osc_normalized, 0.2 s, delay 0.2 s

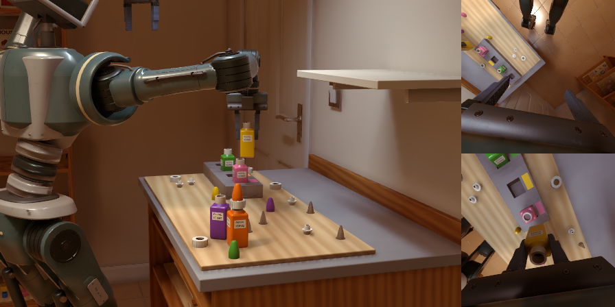R 429 -353 1054, 0 0 -100, 63 -77 1, 39. L 412 60 1359, 0 0 -100, 0 100 0, 110. Base. Camera -931 -1433 1320, 75 63 -18, 64 -77 0

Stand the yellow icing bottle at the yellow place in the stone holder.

[0.148, 0.220, -0.098, -0.005, 0.011, 0.131, 0.36, 0.000, 0.000, 0.000, 0.000, 0.000, 0.000, -1.00, 0.000, 0.000, 0.000]
